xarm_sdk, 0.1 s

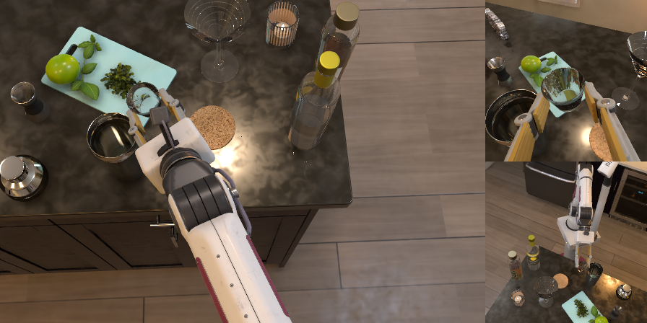R 256 579 1277, 31 78 -54, 95 -26 18, 51. Camera 62 210 2115, 26 21 -94, 68 -74 2
arm.set_servo_cartesian([256.5, 579.1, 1276.5, 161.2, -55.4, 90.6])
arm.set_gripper_position(301)

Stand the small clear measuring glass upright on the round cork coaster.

arm.set_servo_cartesian([303.5, 559.8, 1242.6, 179.3, -57.6, 64.0])
arm.set_gripper_position(247)
